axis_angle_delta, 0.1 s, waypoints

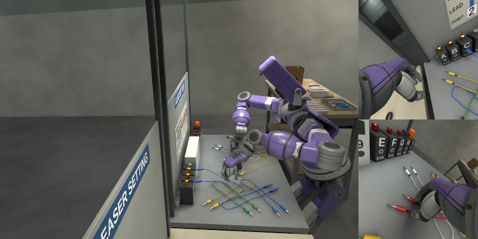R 378 -273 54, 5 0 -100, 7 -100 0, 26, tips 15 26 124, 24 67 125, 6 67 125, -10 40 66. L 461 354 223, 1 0 -100, -98 -17 -1, 26, tips 15 -26 124, 23 -67 126, 6 -67 125, -10 -41 66. Base. Camera 597 1492 899, 8 -94 -32, -100 -7 -5

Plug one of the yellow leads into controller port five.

right position: 0.0 0.0 0.0; rotation: 0.89 -0.45 0.01 0.1; gripper: 2.5; thumb: 0.0 0.0 0.0; index: 0.0 0.0 0.0; middle: 0.0 0.0 0.0; ring: 0.0 0.1 0.0
left position: 0.0 -0.2 0.0; rotation: 0.46 0.09 0.88 0.6; gripper: 2.7; thumb: 0.0 0.0 0.0; index: 0.0 0.0 0.0; middle: 0.1 0.1 0.1; ring: 0.0 0.0 -0.1
base: -0.1 1.3 2.4
